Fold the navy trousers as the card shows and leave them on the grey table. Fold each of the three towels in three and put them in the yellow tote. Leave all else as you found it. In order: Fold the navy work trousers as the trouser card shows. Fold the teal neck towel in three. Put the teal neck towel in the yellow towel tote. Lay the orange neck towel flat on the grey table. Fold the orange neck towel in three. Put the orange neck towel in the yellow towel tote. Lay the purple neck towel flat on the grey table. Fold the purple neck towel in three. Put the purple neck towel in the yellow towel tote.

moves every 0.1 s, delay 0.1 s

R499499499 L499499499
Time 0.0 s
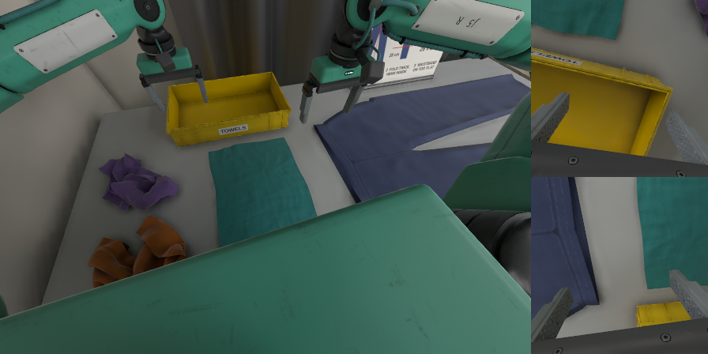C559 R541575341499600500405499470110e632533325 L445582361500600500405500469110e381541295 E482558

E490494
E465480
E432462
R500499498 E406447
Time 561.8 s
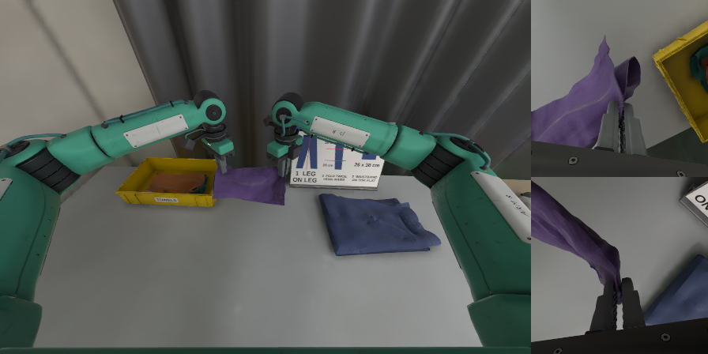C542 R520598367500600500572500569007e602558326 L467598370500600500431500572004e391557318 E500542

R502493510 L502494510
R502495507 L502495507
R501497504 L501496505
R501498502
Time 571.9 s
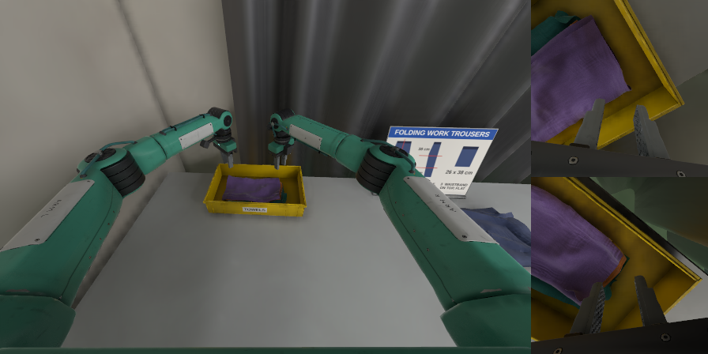C542 R521622406500600501572499569034e579566331 L461622408500600500431500572034e411564327 E500542

R501476485 L500476485
R501488490 L500487491
hold
hold
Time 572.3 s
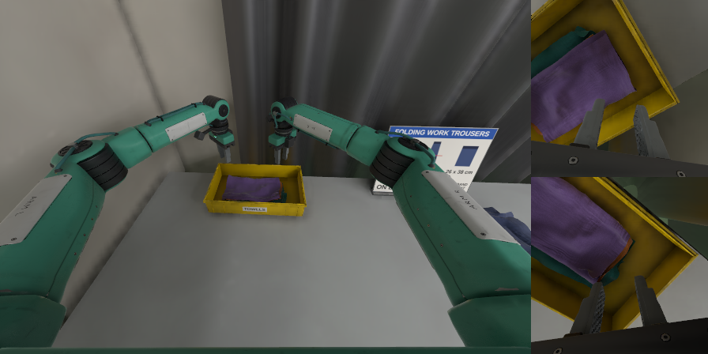C542 R521614402500600500572500569034e582563331 L461614403500600500431500572034e408562326 E500542

hold
hold
hold
hold
L500499498
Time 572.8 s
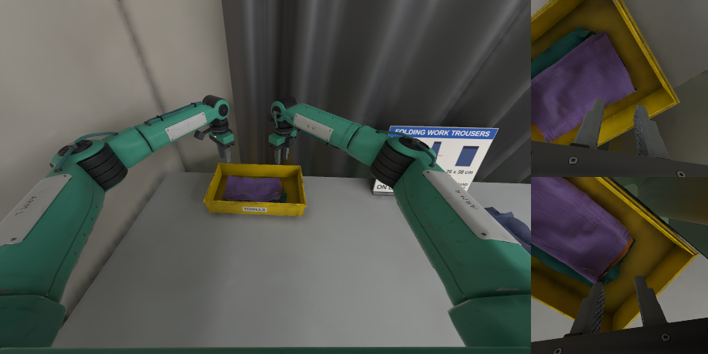C542 R521614402500600500572500569034e582563331 L461614403500600500431500572034e408562326 E500542

R500499498
R500498498
hold
hold
R502499496500500500503 L500498496500501500503
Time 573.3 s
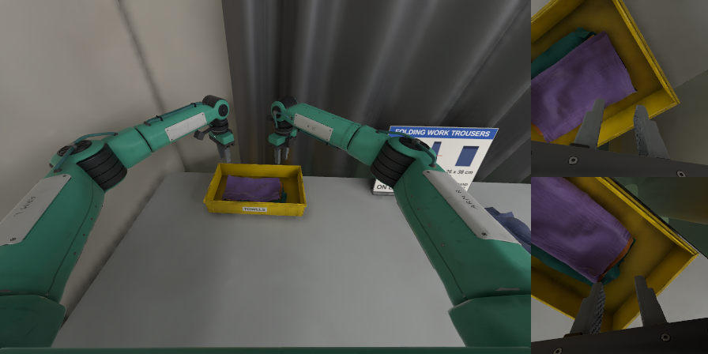C542 R521613401500600500572500569034e582563331 L461614403500600500431500572034e408562326 E500542

R504498491500499500509 L499497492500501500510
R508496485500498500500 L497495486
R510494481500497500509 L497494481500500500509
R513493476500496500500 L496493476
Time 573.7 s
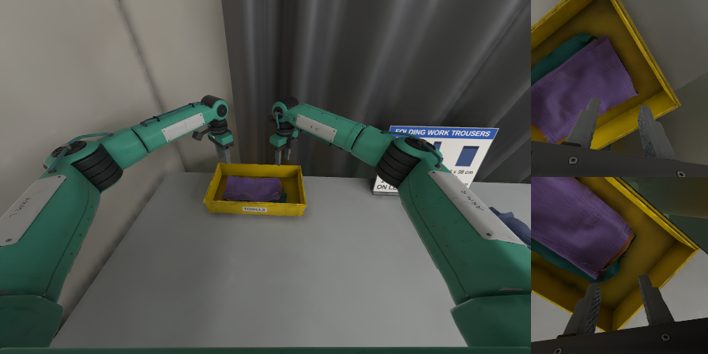C542 R524612396500600500571500571052e589563330 L460612398500600500432500573053e403562324 E500542

R514492473500495500510 L495492473500501500510
R515492471500495500500 L495491472
R515492471500495500510 L495492472500501500509e481496490
R516492471500495500500 L495492472
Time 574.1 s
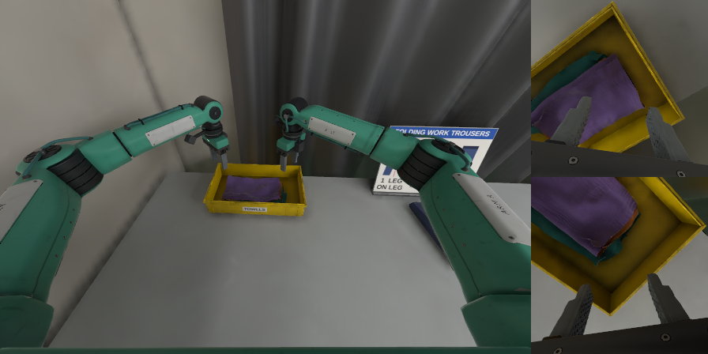C542 R530609385500600501565499576072e602562326 L457609387500600500433500574072e393561319 E500542

R516492471499495500509 L495492472500501500510
R515492470499495500500 L495492471
R515493471500495500510 L494492471499501500510
R515492471500495500500 L494492472499501500500
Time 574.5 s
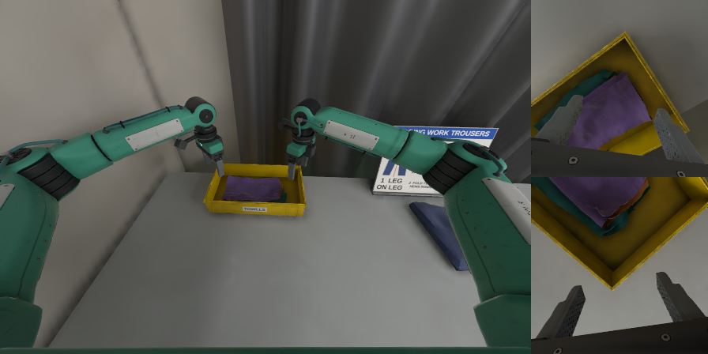C542 R536607374500600501560499580091e613562321 L455607376500600501433500574091e385560314 E500542

R515492471499495500510 L495493472500501500509
R515492471499495500500 L495492472500501501500
R515493472500496500506 L495492473500501501507
R514494475500496500500 L495493475500501500500e489496491
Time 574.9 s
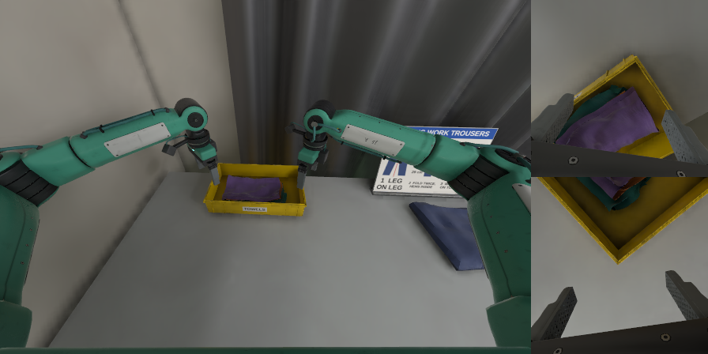C542 R542604362500600501554499584108e623561315 L453604365499600501434499576108e378560309 E500542

R511494479499496500503 L496494479
R507496485 L497496485499501500500
R504497490500499500500 L498497491
R502498495 L498498496
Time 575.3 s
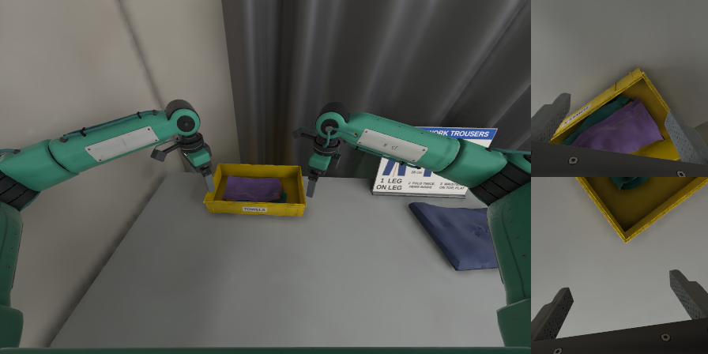C542 R546602354500600500550500587110e628561312 L451602357499600500436499577108e374559307 E500542

hold
hold
L498499499
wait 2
R496499499
hold
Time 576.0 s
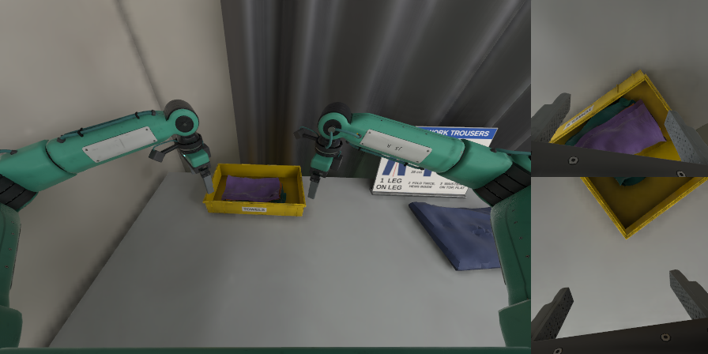C542 R546602354500600501550500587110e627561312 L451602356499600500436500576108e374559306 E500542

hold
hold
B499498500
B497491500
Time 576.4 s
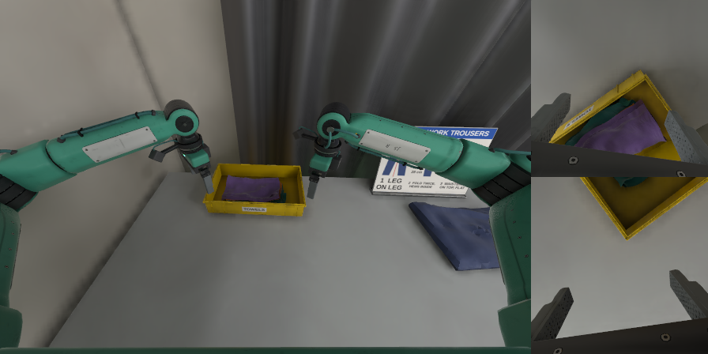C542 R546602354500600500550499587110e627561312 L451602356499600500436500576108e374559306 E500542

B495482500
B492474500
B490466500
B488457500
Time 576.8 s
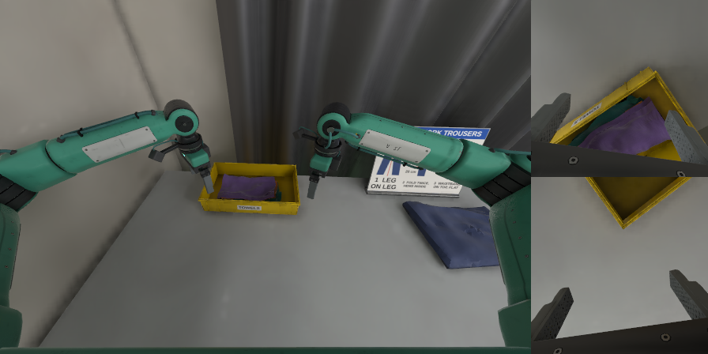C542 R547602354500600501550499587110e626561312 L452602356500600500436500576108e373559307 E500542

B486451500
B483446500
B482441500
B481437500
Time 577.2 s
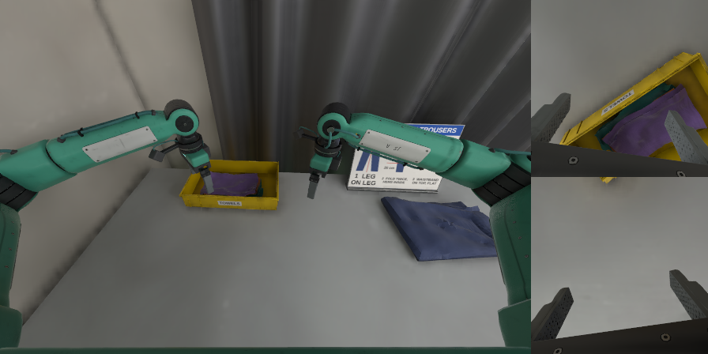C542 R546602354500600501550499587110e628561312 L451602357500600500436500576108e375559306 E500542

B480434500
B480433500
B480433500
B480434500
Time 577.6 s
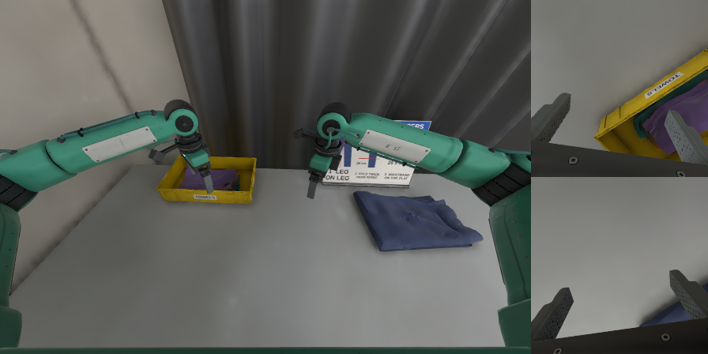C542 R546602354500600501550499587110e624561313 L451602357499600500436500576108e371559307 E500542

B481436500
B482439500
B483444500
B484449500
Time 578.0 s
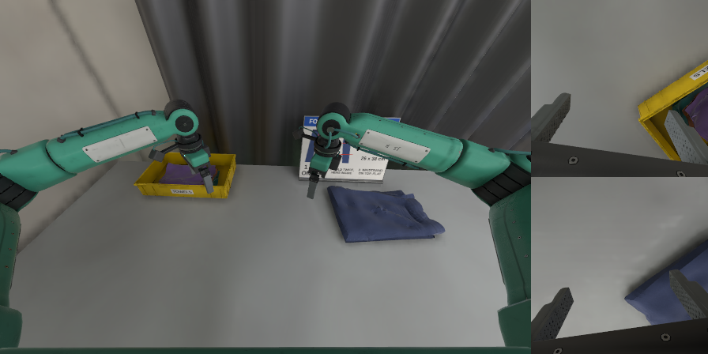C542 R546602354500600501550499587110e627561312 L451602357499600500436499576108e374559306 E500542

B487455500
B489461500
B491469500
B493478500
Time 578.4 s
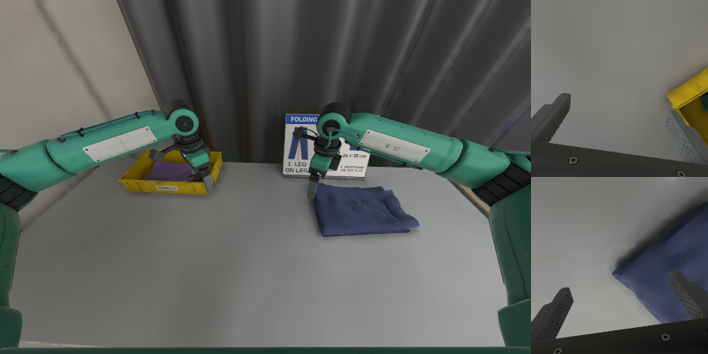C542 R546602354500600501550500587110e625561312 L451602357499600500436499576108e372559307 E500542

B496487500
hold
hold
hold
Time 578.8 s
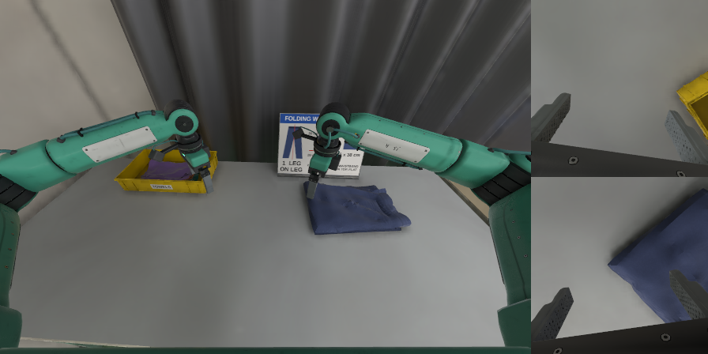C542 R546602354500600501550499587110e627561312 L451602357499600500435500576108e374559306 E500542

hold
hold
hold
hold
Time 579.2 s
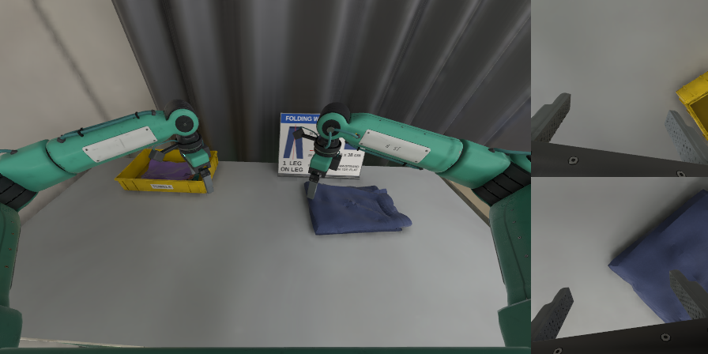C542 R546602354500600501550499587110e628561312 L451602357499600500436500576108e374559306 E500542

hold
hold
hold
hold
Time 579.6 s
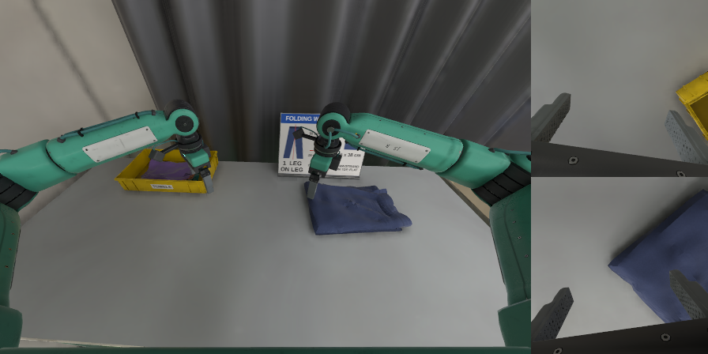C542 R546602354500600501550499587110e628561312 L451602357499600500436500576108e374559306 E500542

hold
hold
hold
hold
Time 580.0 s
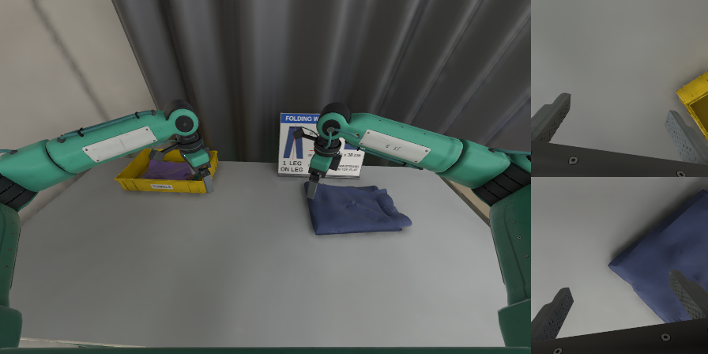C542 R546602354500600501550499587110e628561312 L451602357499600500436500576108e374559306 E500542

hold
hold
hold
hold
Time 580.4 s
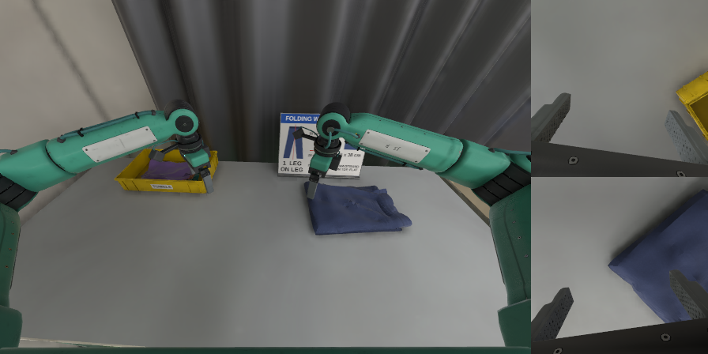C542 R546602354500600501550499587110e628561312 L451602357499600500436500576108e374559306 E500542

done
